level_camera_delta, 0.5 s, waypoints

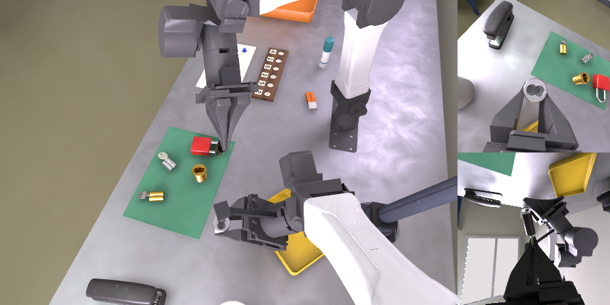R -26 447 304, 9 57 -82, 96 18 22, 1. L -38 569 196, -66 75 7, 5 -5 100, 28. Camera 662, -4 84 54, 100 4 0

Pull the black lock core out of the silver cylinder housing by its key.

R551515560554512510499 L427532514492482484490
